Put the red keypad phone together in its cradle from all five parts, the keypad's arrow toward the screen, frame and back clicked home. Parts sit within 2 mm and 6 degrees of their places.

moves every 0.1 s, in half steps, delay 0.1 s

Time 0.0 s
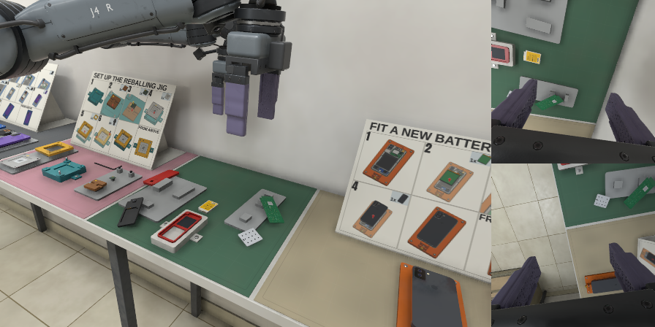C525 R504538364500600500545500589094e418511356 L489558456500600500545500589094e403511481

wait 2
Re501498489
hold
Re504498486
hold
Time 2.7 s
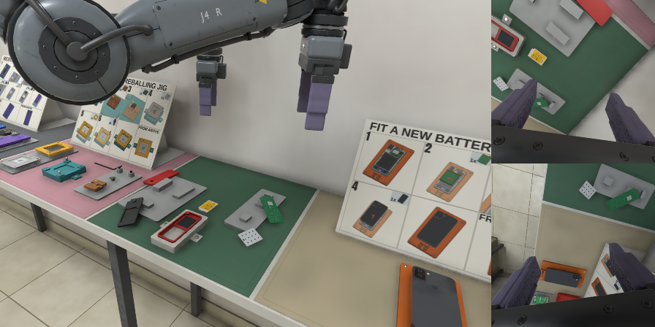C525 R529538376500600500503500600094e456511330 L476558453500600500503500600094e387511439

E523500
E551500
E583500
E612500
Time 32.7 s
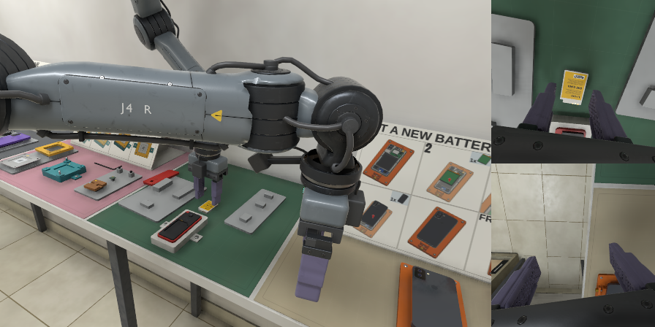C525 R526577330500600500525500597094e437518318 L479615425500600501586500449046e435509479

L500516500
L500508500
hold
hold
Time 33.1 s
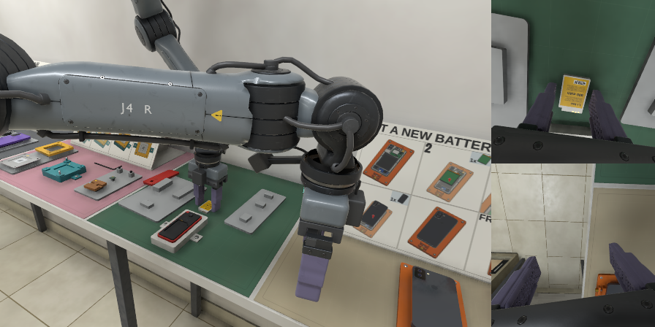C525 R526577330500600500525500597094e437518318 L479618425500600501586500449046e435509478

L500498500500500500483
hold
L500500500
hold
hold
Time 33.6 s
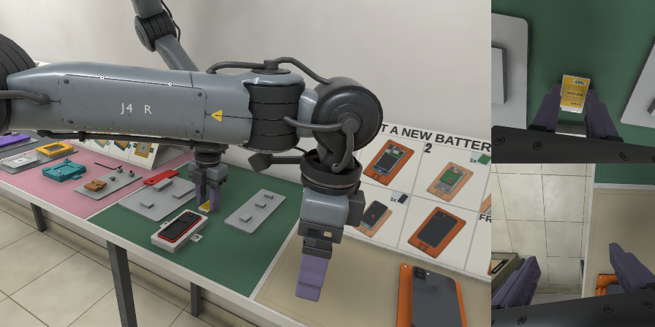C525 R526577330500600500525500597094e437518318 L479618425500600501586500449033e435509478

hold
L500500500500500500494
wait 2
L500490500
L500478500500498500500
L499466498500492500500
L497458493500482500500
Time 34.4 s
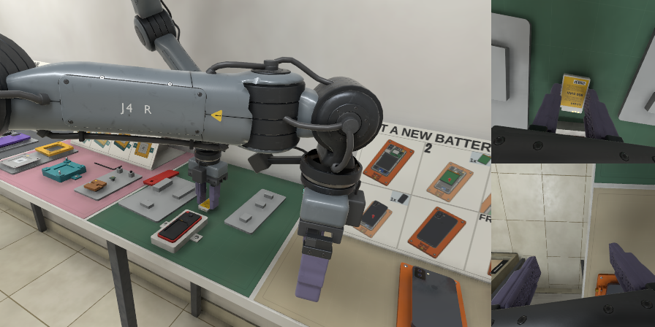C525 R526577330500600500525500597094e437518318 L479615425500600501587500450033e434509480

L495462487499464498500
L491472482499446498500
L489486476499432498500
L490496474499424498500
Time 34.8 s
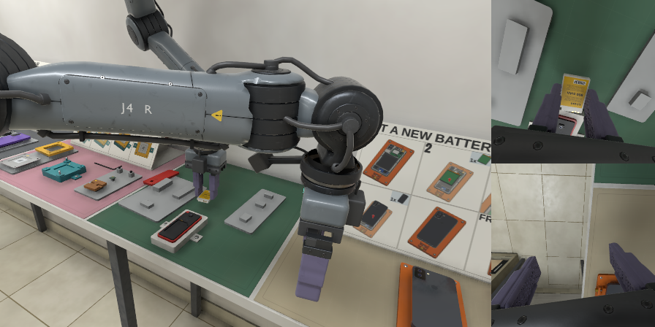C525 R526577330499600500525500597094e437518318 L477607421501600500598499481033e425511477

L489500472499422498500
L487500473500422496500
L488500475500422496500
L488500475499422496500
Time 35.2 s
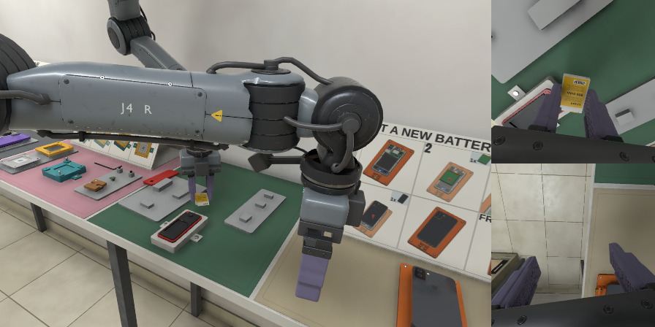C525 R526577330499600500525500597094e437518318 L475607416503600501592497540033e415513470

L489500472499422496500
L487500473499422496500
L487500473496422495500
L490500474496422495500
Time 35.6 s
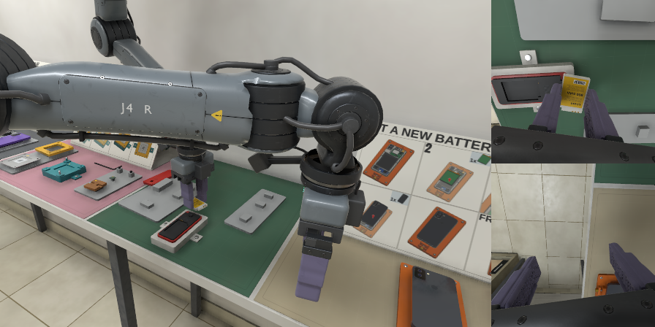C525 R526577330499600500525500597094e437518318 L472607410504600502559496581033e410514465

L489500472497420497500
L487500473497422497500
L487500473498422494500
L488500475498422494500
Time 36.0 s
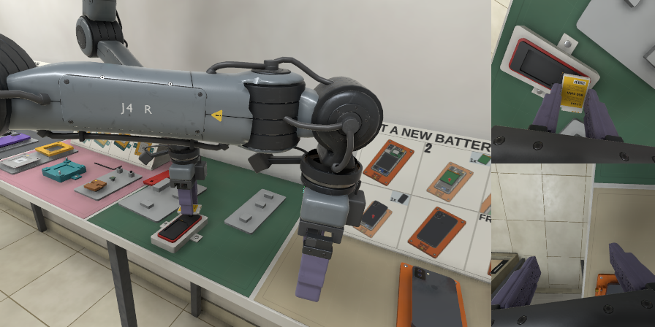C525 R526577330499600500525500597094e437518318 L469607404506600502494499600033e403515456

L490500474496422495500
L487500473494422496500
L488500475494424496500
L489502476496428495500
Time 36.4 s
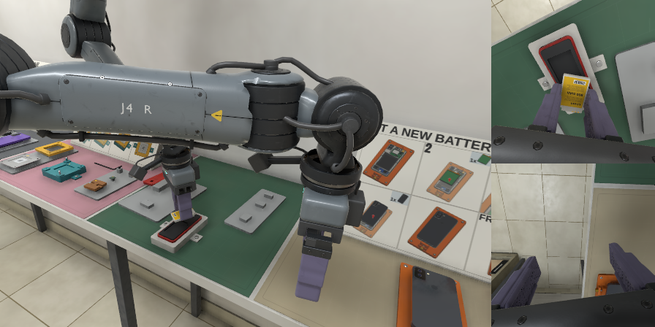C525 R526577330499600500525500597094e437518318 L467607398508600502438503579033e398515444

L492506479496442495500
L494508485497458497500
L497510493499474498500
L499512496500488500500
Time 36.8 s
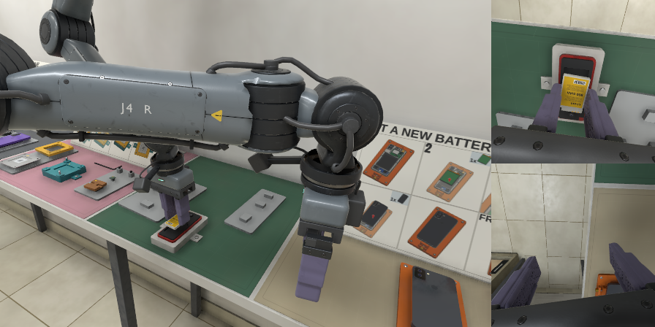C525 R526577330499600500525500597094e437518318 L465609394510600503413507548033e395514435

L499510498
L500506500
hold
hold
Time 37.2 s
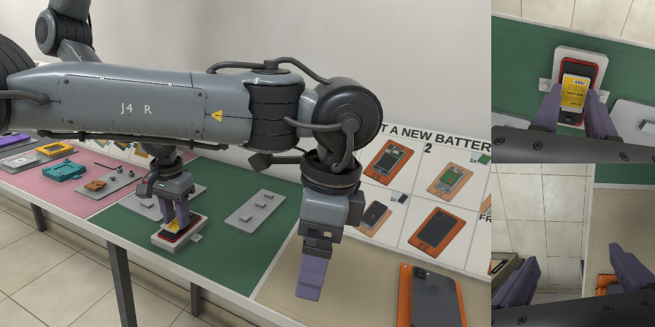C525 R526577330500600500525500597094e437518318 L465611394509600503411507545033e395514434

L500500500
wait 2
L501506502
L501510502
L497506499
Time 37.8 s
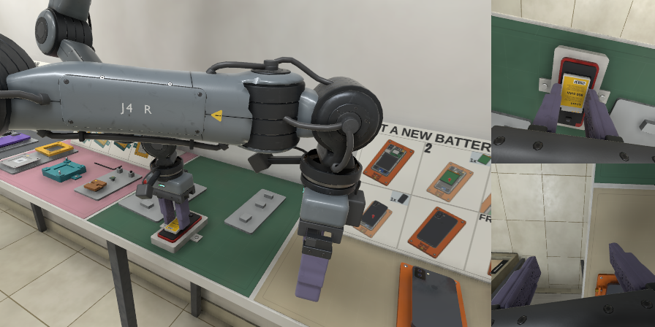C525 R526577330500600500525500597094e437518318 L465611394509600503411507546033e396514434

L494502496
L495502498500500506500
L497504499501500515500
L500504500497500514500
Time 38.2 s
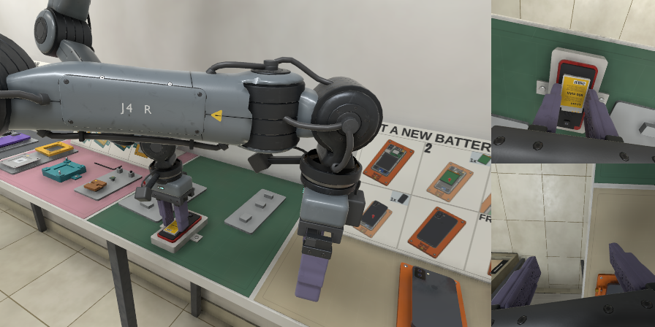C525 R526577330500600500525500597094e437518318 L464612393506600503411504546033e397515432

L500504500493500509500
L501504502493500505500
hold
hold
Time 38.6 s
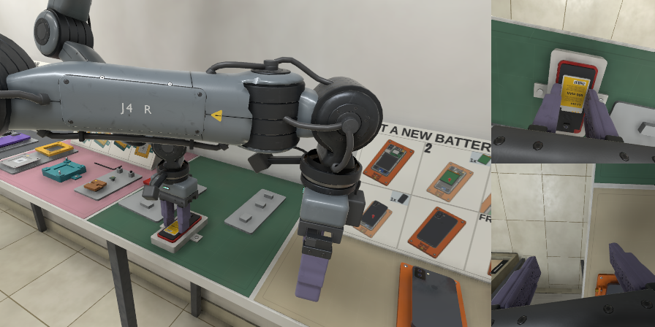C525 R526577330500600500525500597094e437518318 L464613394500600500411500546033e397515430

L501502502499500498514
L501500502500500500508
hold
hold
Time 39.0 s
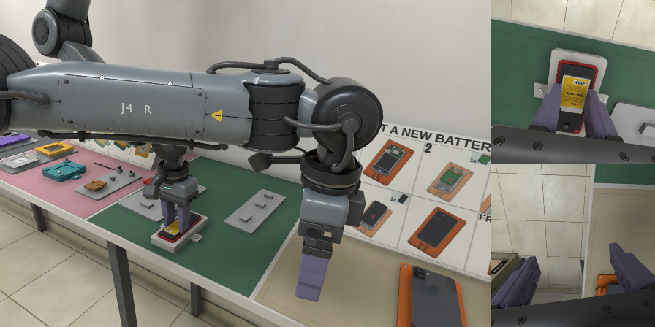C525 R526577330499600500525500597094e437518318 L464613394500600500411500546044e397515430

hold
hold
hold
hold
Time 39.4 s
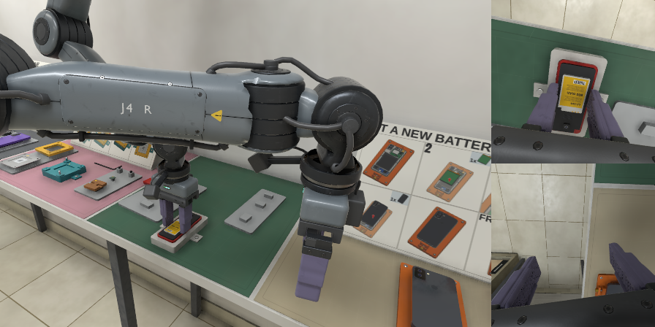C525 R526577330500600500525500597094e437518318 L464613394500600500411500546041e397515431

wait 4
L500494500500500500521
L498488501
L495484510499502498500
L490482525
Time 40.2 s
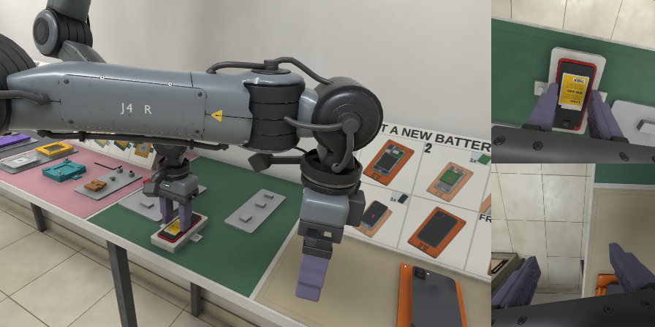C525 R526577329500600500525500597094e437518318 L464611395500600499411501546053e395514432

L478484549499502498500e460486535
L470488572499502496500
L462494590498504494500
L457498600495506493500
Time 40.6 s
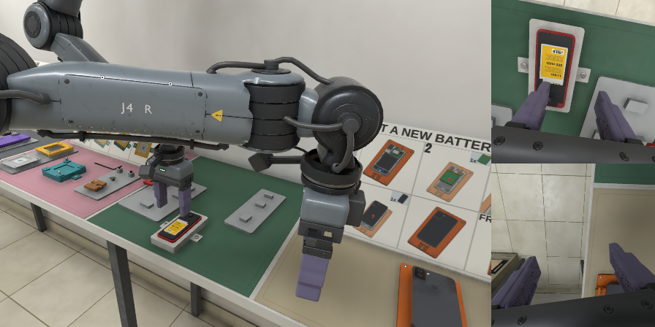C525 R526577330499600500525500597094e437518318 L459608407503600498412503547062e388511438

L455500605495506493500
L455500605498504494500
L457500605498504494500e455466506
L457500605495504493500e466472511
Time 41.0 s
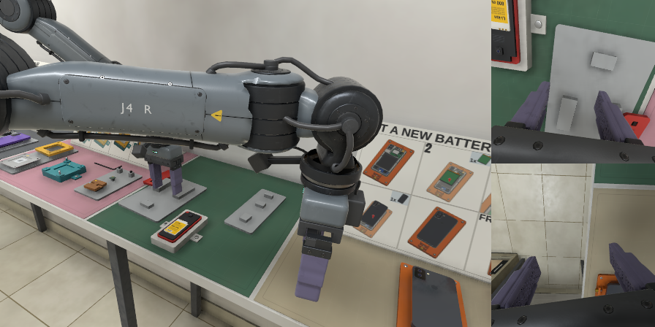C525 R526577330499600500525500597094e437518318 L450608430507600496414508551062e373502439

L455500605495506493500
L455500601498506494500
L461500592498504494500
L469500581496504495500
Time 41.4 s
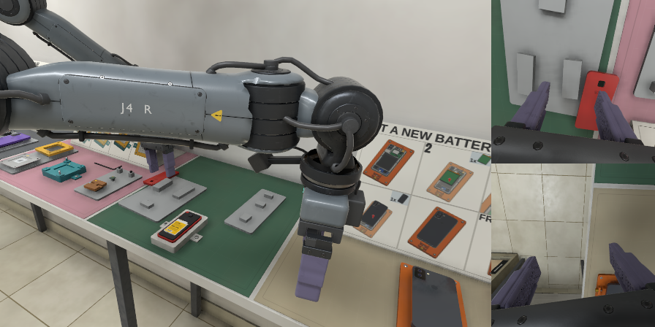C525 R526577330499600500525500597094e437518318 L440608453512599493417514554062e367497443

L477500556
L485500534499502498500
L494502513
L500502504
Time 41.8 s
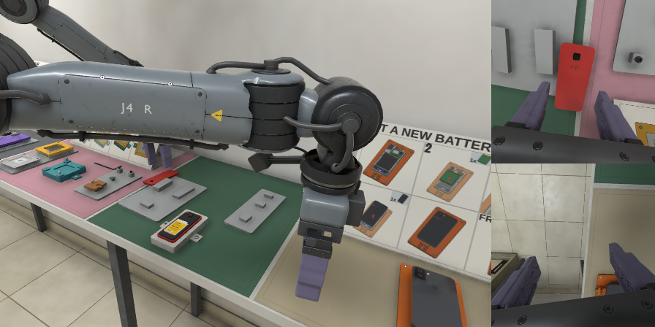C525 R526577330499600500525500597094e437518318 L436608464514599491418516555062e366495448

hold
hold
L507516502501496504500
L513534501501494508500
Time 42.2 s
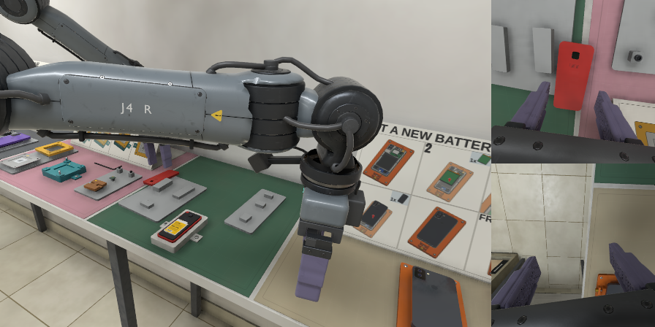C525 R526577330499600500525500597094e437518318 L436609464513599492417515554062e367496448

L515538499500496506500
L508534499
L504526499501500502500
L502516499
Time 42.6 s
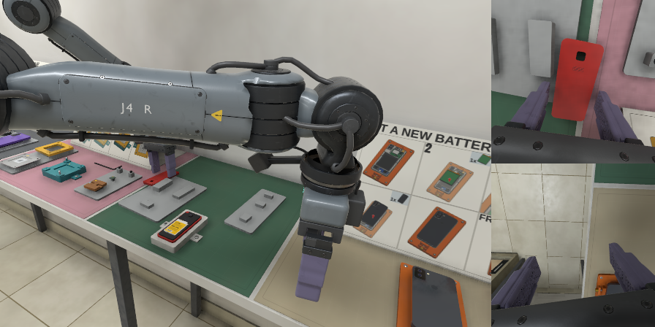C525 R526577330500600500525500597094e437518318 L439617464509599492416512553062e372501449

L502506499
hold
hold
L500500500500500500481
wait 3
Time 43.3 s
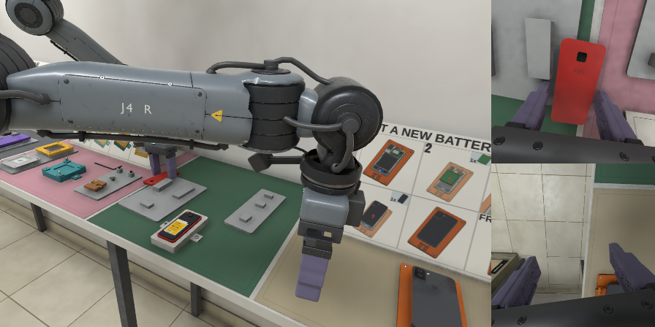C525 R526577330499600500525500597094e437518318 L439618464509599492416512553062e373501449

hold
hold
hold
L500500500500500500491
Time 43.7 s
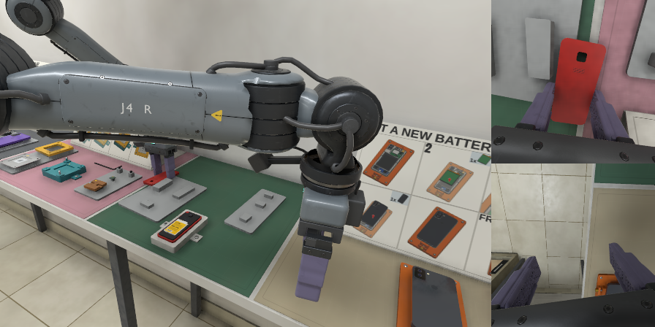C525 R526577330500600500525500597094e437518318 L439618464509599492416512553049e373501449

hold
hold
L500490500
L499478498
L502466493500508500500
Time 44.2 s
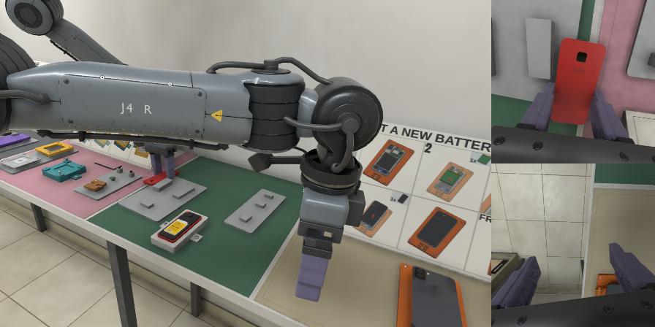C525 R526577330500600500525500597094e437518318 L439616464509599492416512553048e372500449

L505460485502518499500
L511464472504534499500
L516472459505550496500
L521484449507564495500
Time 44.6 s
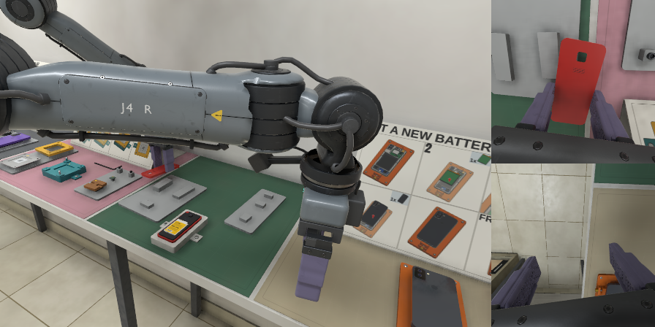C525 R526577330499600500525500597094e437518318 L440609460509599492425512565048e369498450

L523496442509572495500e510494560
L522500440509574496500
L522500440507574497500
L524500439507574495500
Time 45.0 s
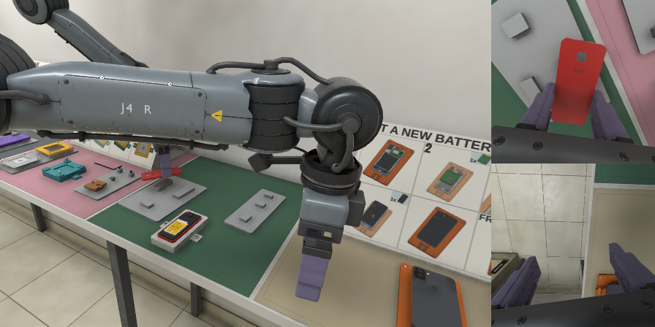C525 R526577330499600500525500597094e437518318 L445607446508599494475508596048e373497465

L522500440507576497500
L522500440507574497500
L525500441507574497500
L522500440507574497500
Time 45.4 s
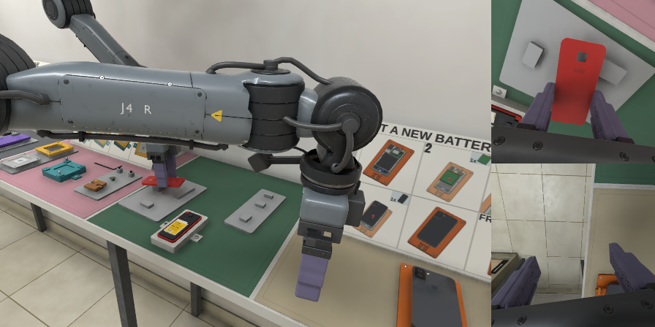C525 R526577330500600500525500597094e437518318 L449607435508600495525503597048e381499473

L522500440507576497500
L522500440506576500500
L522500440506574500500
L524500439506574500500
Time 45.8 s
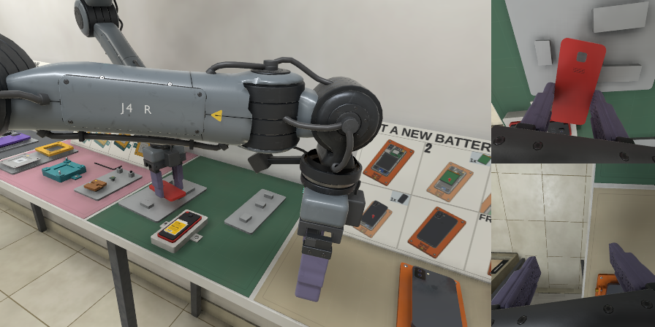C525 R526577330500600500525500597094e437518318 L455607420507600497579496562048e401506479

L522500440506574500500
L524498439506574500500
L522500440506574500500
L522500440506574500500
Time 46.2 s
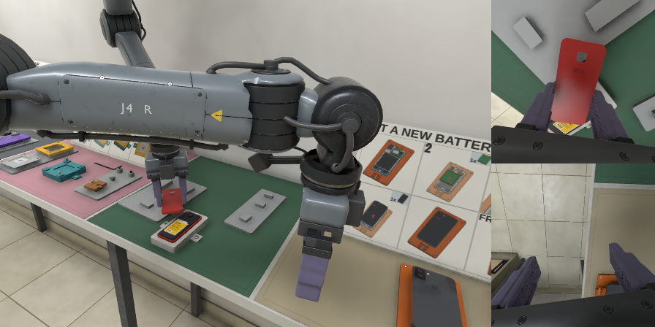C525 R526577330500600500525500597094e437518318 L460607406507600498599494509048e417511476

L520502445506570500500
L517506455504556500500
L513510467503540501500
L505512481501522502500
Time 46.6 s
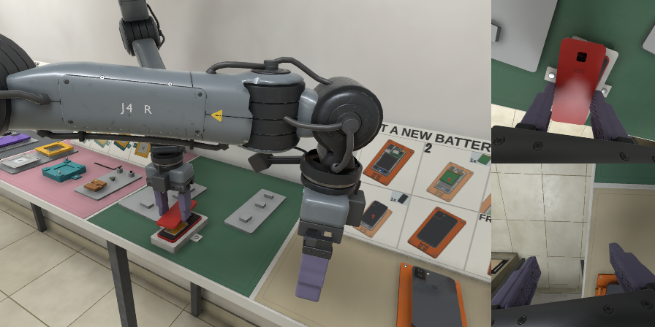C525 R526577330500600500525500597094e437518318 L464608396506600500592494462048e429514469

L501512491500510500500
L499510498
L502506499
L502504499
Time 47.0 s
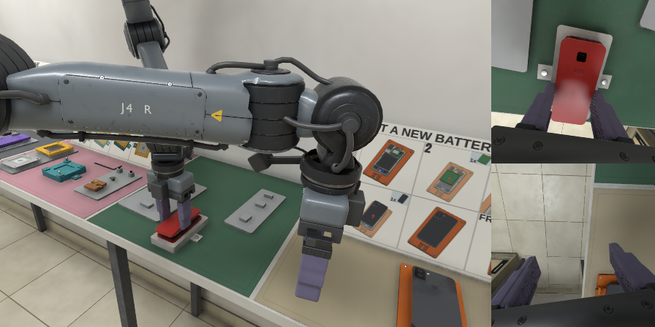C525 R526577330500600500525500597094e437518318 L464611394506600500589494454048e431515468

hold
hold
hold
L501504502
L501510502
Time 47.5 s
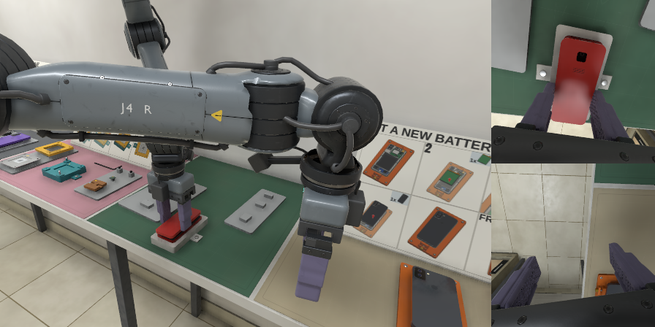C525 R526577330500600500525500597094e437518318 L464611394506600499589494455048e431515468

L503508503
L507502502503502501500
L505502502504502505500
L503502501504500509500
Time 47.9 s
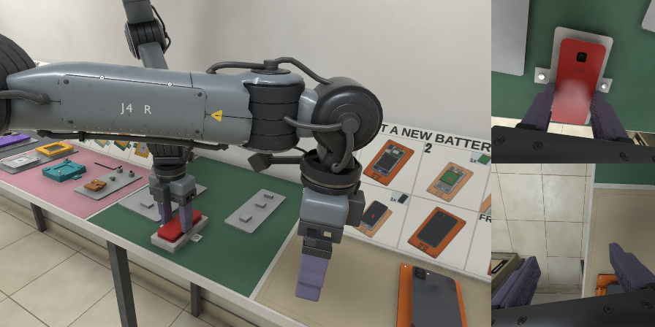C525 R526577330499600500525500597094e437518318 L465612394506600500589495454048e431515467

L501502502501498508500
L499502503497500503500
L499504503
L498506501
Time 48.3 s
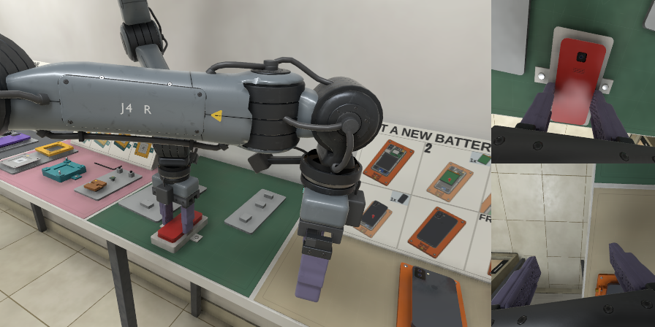C525 R526577329499600500525500597094e437518318 L465613394501600500589499454048e430516465

hold
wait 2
L501502502500500500514
L501500502500500500508
hold
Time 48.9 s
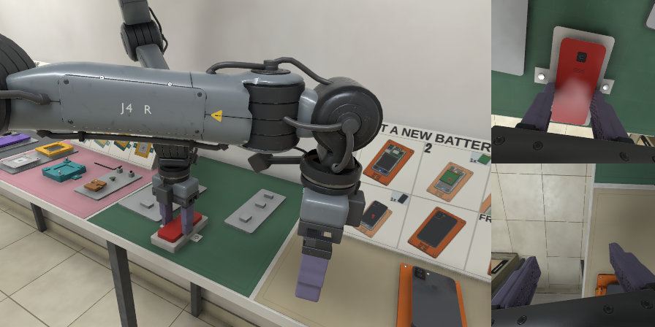C525 R526577329499600500525500597094e437518318 L465613394500600500589499454048e430516464

hold
hold
hold
hold
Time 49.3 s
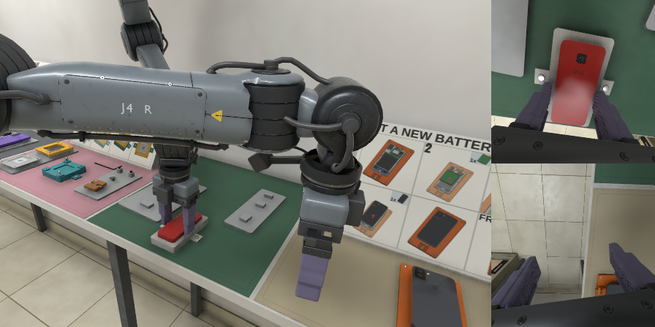C525 R526577330500600500525500597094e437518318 L465613394501600500589499454056e430516464

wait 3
L499488498500500500523
L499476503
L499460513
L497444527
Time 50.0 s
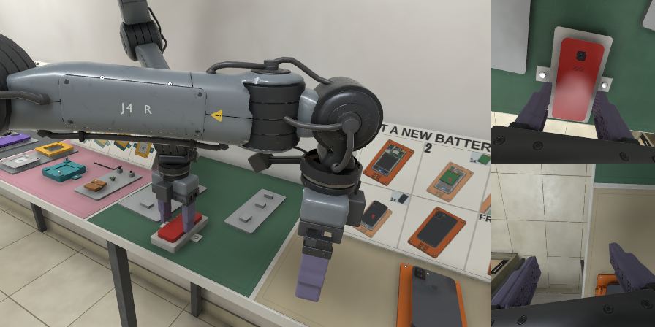C525 R526577329500600500525500597094e437518318 L465610395500600500589499454065e427515467

L495434543
L494430556
L494434562
L493440560
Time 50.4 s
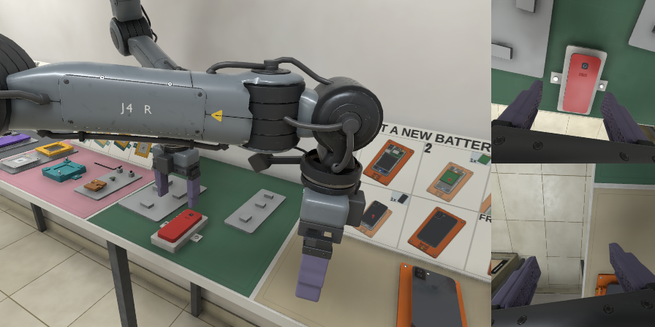C525 R526577330499600500525500597094e437518318 L464595405501600499589499454079e415512473

L495454549
L496470534
L498486518
hold
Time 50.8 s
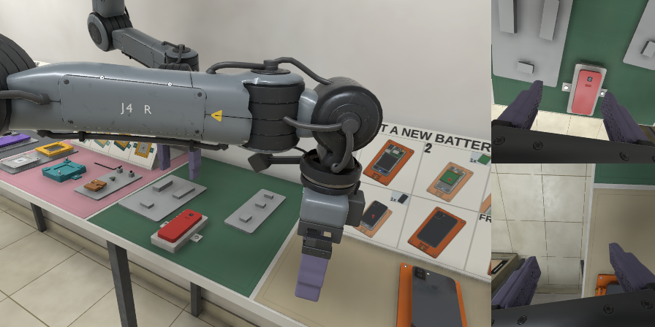C525 R526577330499600500525500597094e437518318 L463586413501600499589499454079e406511472

hold
hold
hold
hold
